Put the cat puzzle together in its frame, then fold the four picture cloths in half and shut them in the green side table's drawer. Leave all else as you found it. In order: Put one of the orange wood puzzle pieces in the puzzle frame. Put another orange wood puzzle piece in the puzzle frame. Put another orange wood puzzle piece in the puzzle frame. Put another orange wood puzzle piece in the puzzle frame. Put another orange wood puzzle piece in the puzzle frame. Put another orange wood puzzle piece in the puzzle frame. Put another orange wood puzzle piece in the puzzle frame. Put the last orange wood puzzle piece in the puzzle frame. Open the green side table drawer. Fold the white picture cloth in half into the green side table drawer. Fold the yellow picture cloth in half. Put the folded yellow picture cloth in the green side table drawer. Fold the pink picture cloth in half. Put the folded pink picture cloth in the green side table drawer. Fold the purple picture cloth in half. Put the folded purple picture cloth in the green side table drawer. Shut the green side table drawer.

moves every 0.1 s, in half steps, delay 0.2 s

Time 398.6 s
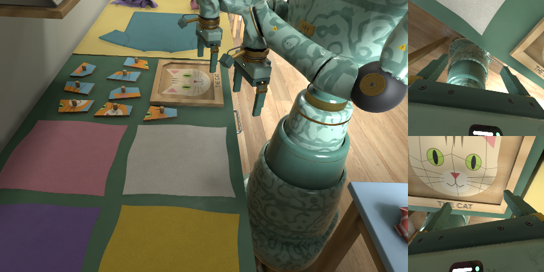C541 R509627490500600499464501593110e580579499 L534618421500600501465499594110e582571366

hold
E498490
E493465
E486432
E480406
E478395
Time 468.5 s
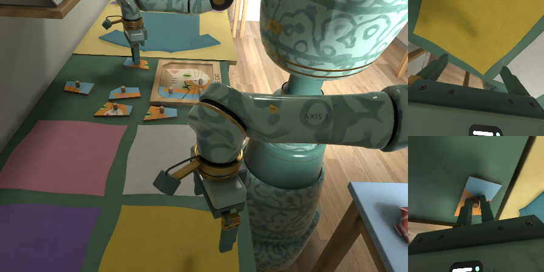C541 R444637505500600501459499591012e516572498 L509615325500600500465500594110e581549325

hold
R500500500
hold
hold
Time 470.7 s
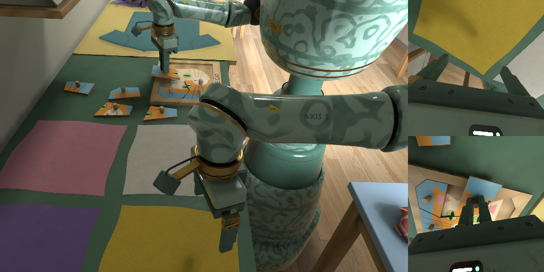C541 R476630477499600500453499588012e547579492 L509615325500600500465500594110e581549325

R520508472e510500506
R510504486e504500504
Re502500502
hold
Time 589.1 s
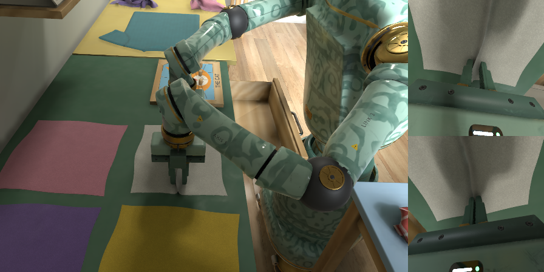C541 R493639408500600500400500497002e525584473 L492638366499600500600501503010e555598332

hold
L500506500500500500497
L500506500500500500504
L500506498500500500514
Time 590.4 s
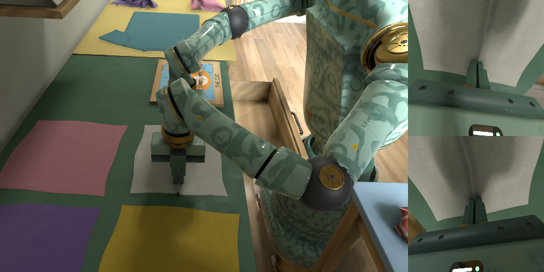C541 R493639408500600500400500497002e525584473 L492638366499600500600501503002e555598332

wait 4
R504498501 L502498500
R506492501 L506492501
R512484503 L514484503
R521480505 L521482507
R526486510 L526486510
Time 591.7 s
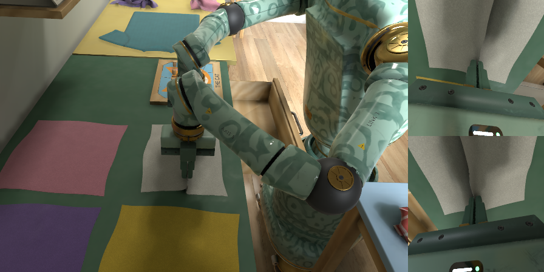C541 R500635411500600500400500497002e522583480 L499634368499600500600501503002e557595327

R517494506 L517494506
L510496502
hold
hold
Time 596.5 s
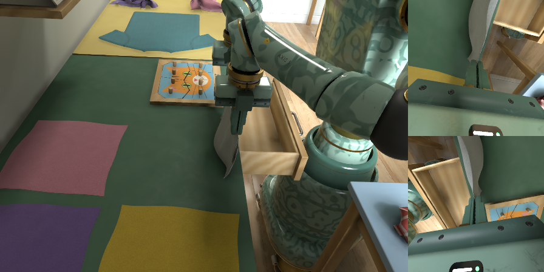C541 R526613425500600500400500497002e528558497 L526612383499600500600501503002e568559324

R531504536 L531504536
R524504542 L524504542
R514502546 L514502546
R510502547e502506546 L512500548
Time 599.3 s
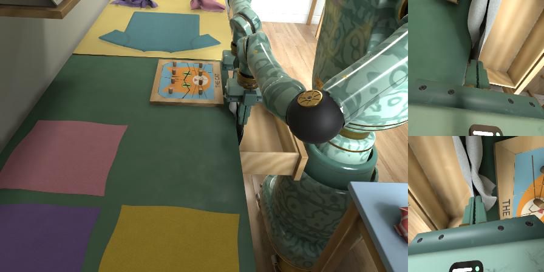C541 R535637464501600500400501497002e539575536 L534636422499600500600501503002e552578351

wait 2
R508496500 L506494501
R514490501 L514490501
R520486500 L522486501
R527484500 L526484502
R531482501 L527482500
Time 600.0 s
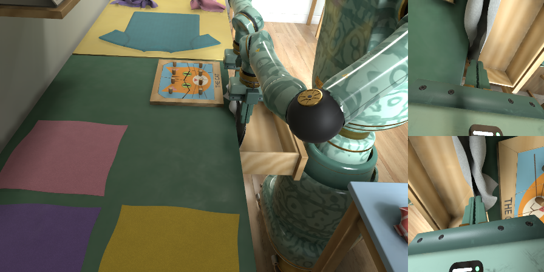C541 R537635464500600500400500497002e539574536 L537634422499600500600501503002e551577351

R531482501 L529482500
R531486501 L531486501
R531490501 L531490501
R533494499 L533494501
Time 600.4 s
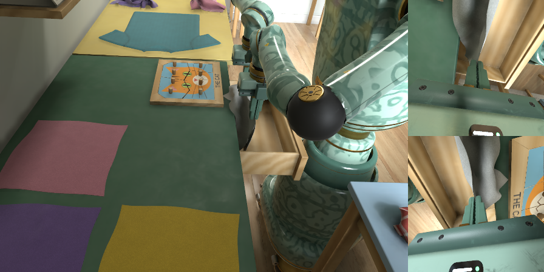C541 R544632464500600500400500497002e538572537 L544631422499600500600501503002e551575350

R535498499 L533498501
R534500501 L534500501
R533500501 L533498501
R527500500 L526498502
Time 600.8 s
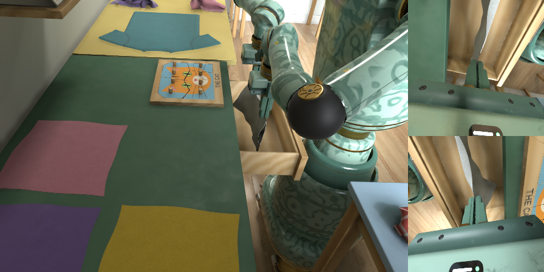C541 R551631464500600500400500497002e538573536 L551630422499600500600501503002e551575350

R520500500 L520500500
hold
hold
hold
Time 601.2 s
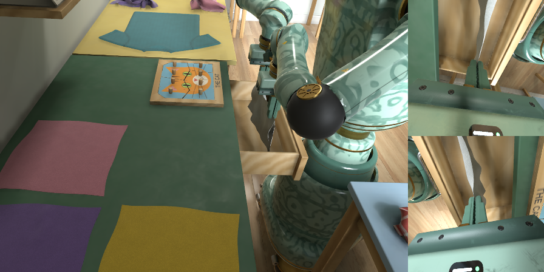C541 R555631465500600500400500497002e538573535 L555630423499600500600501503002e550575350

hold
hold
R502498500
hold
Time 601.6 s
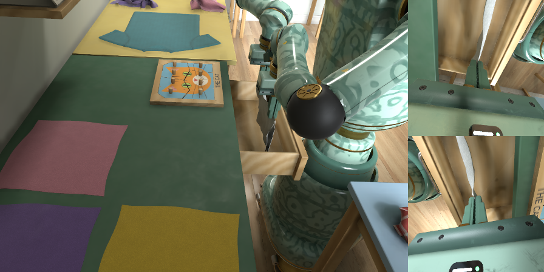C541 R555631465501600500400501497002e538573535 L555630423500600500600500503002e550575350

hold
hold
hold
hold
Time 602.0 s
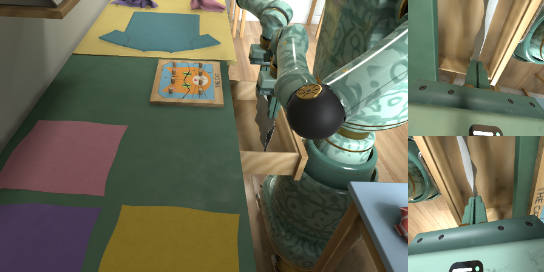C541 R556631465501600500400501497002e538573535 L555630423500600500600500503002e550575350

hold
hold
hold
hold
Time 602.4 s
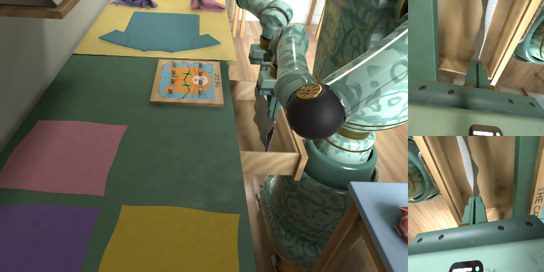C541 R556631465501600500400501497002e538573535 L555630423500600500600500503002e550575350

hold
hold
hold
hold
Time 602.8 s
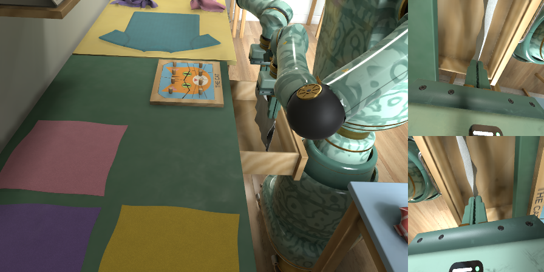C541 R556631465501600500400501497002e538573535 L555630423500600500600500503002e550575350

hold
hold
hold
hold
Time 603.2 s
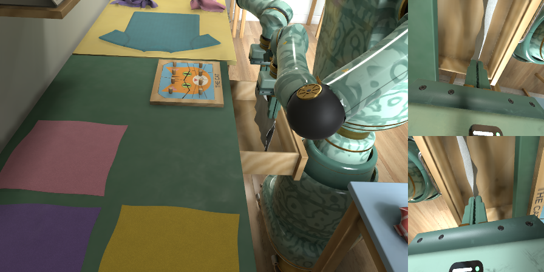C541 R556631465501600500400501497002e538573535 L555630423500600500600500503002e550575350

hold
hold
R494502499 L496500501
R488504499 L488504499
R480506500 L480506500
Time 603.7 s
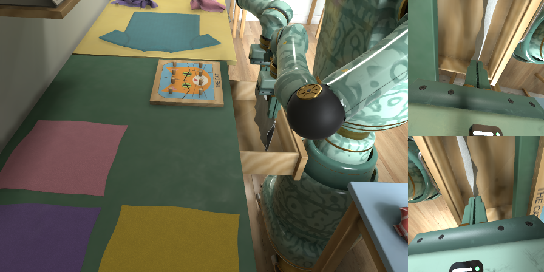C541 R555631464501600500400501497002e538573535 L554630423500600500600500503002e550575350

R474508498 L476508499e507510497
R473508500 L474508498
R473508500 L471510500
R471508500 L471510500
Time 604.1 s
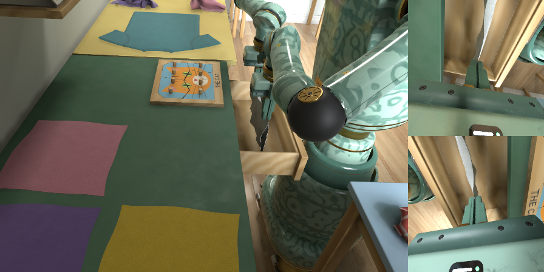C541 R549633464501600500400501497002e539574536 L548632422500600500600500503002e551576350

R471508500 L473508500
R474508498 L473508500
R474508498 L473508500
R471508500e504508499 L472506498
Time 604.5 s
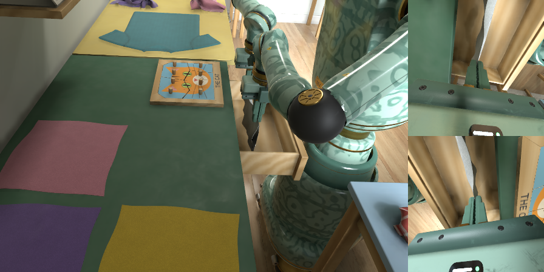C541 R543635464501600500400501497002e539574536 L543634422500600500600500503002e552577351

R471506500e504508499 L474506498
R478506499 L478508499
R486510499 L485510501
R500514500 L500514500
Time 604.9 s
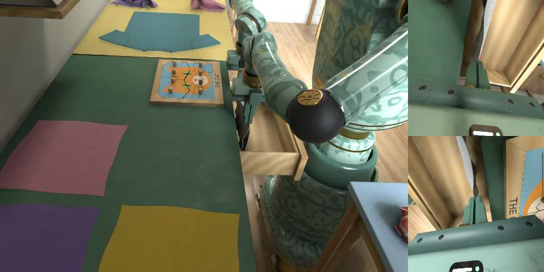C541 R537637464501600500400501497002e540575536 L537636422500600500600500503002e552578351

R514518501 L514518501
R522520501 L522518501
R524520501 L524520501
R522520501 L523520499
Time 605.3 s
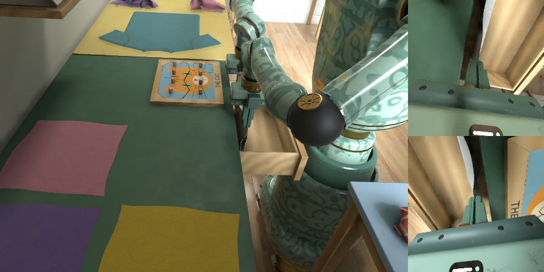C541 R539641464501600500400501497002e541578536 L539640422499600500600501503002e553580351

R522520501 L522520501
R522520501 L524520501
R522520501 L522518501
R522520501 L523520499
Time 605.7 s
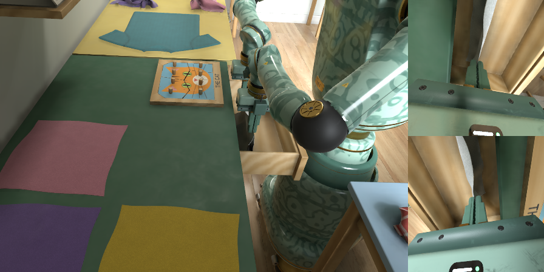C541 R545646464501600500400501497002e543581536 L544645422499600500600501503002e555583351

R522518501 L523520499
R523520499 L522520501
R523520499 L524520501
R522520501 L522518501
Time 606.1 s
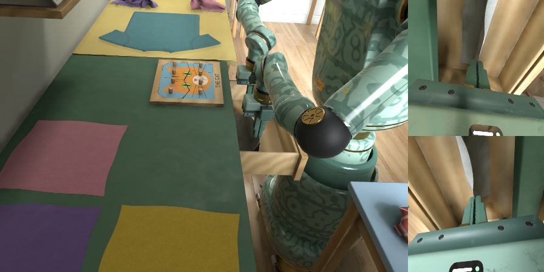C541 R550651464501600500400501497002e545585536 L549650422499600500600501503002e558587351

R522520501 L522518501
R524520501 L522520501
R522520501 L523520499
R522518501 L523520499
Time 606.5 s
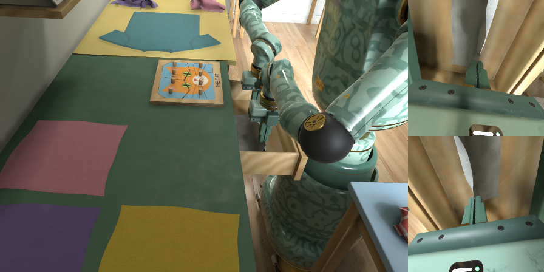C541 R554655464501600500400501497002e548588536 L553654423500600500600500503002e560590351

R522518501 L522518501
R516516500 L518516502e516516501
R512512501 L512510501
R508504500 L506504499
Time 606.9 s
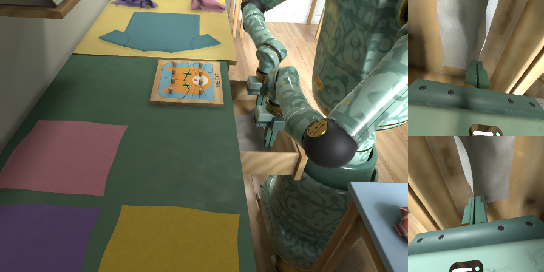C541 R559659464501600500400501497002e550591536 L558658423500600500600500503002e563593351

hold
R500500500 L502500500
hold
hold
R504502501 L502502500
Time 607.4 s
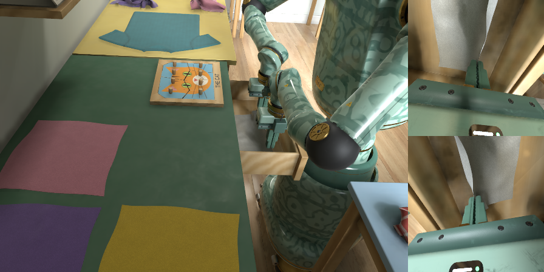C541 R559660464501600499400501497002e551592536 L559659423500600500600500503002e564594351

R506504501 L504504499
R508506500 L508506500
R508506500 L510508500
R508508500 L508508500
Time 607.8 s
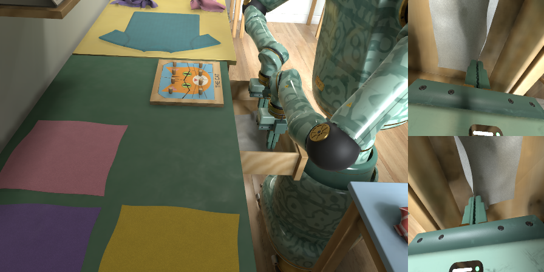C541 R560661464501600499400501497002e551592536 L560660423500600500600500503002e565594351

R508508502 L508506500
R508506502 L508506500
R508506500 L508508500
R508508500 L508508500
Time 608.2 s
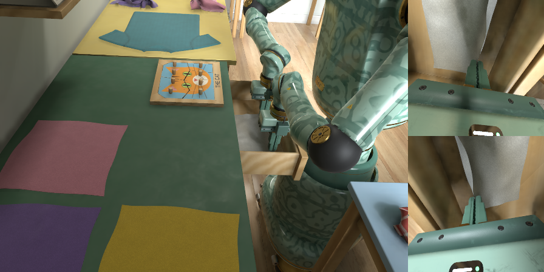C541 R562663465501600499400501497002e552593536 L562662423500600500600500504002e566595351

R508508502502500500500 L510506500
R508508502 L510506500
R508506500 L508506500
R506506499 L506506501
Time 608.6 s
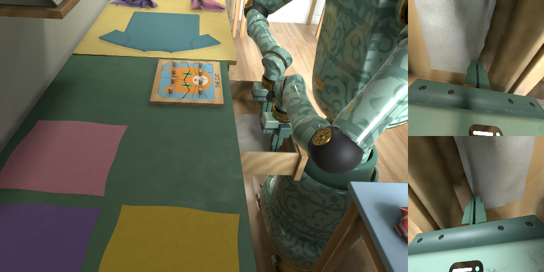C541 R564665465500600500400500497002e553595535 L564663423500600500600500503002e567596351

hold
R502500500
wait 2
R500500500500500500514 L500500500500500500514
hold
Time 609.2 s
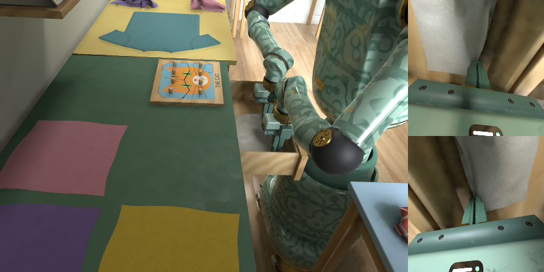C541 R564665465500600500400500497002e554595535 L564664423500600500600500504002e567597352

hold
hold
hold
hold
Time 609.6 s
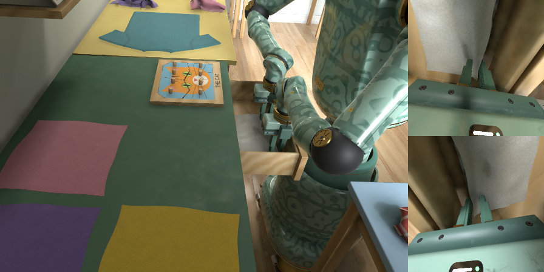C541 R564665465500600500400500497016e554595535 L564664423500600500600500504016e567597352

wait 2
R504490501 L504490499
R508480502 L506480499
R504470501 L504470499
R500462498 L498462500
R496460499 L494460499
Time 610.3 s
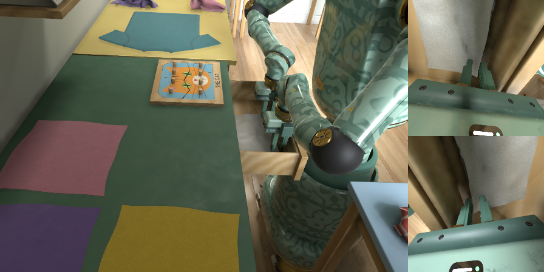C541 R565661465500600500400500497016e553594535 L565660423499600500600501503016e566596351

R492460500 L492460500
R490460500500500500500 L489460502
R486460499 L484460500
R482462500 L482462500
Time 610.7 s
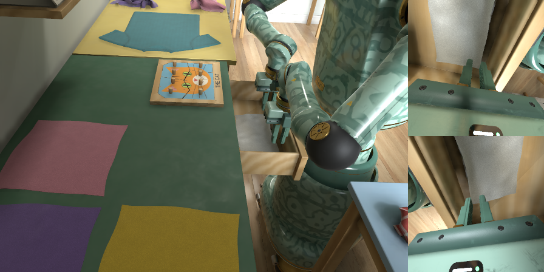C541 R563652465500600500400500497016e549590536 L563651423499600500600501503016e563592350

R482462498 L482462500
R482462498 L482462500
R482462500 L482464500
R485470501 L486470499
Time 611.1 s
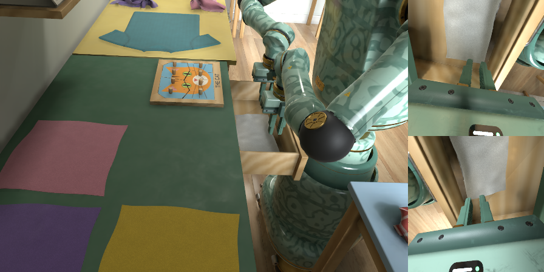C541 R559644465500600500400500497016e545584536 L559643423499600500600501503016e558586350

R490480500 L490478500
R496488499 L494488501
L500496500
hold
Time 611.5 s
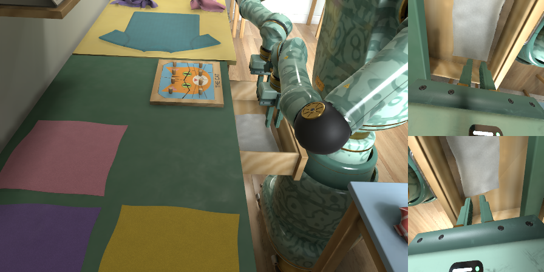C541 R557639465500600500400500497016e542581536 L556638423500600500600500503016e555582350

hold
L492496488500500500504
L483490476
L474486461
L466484451
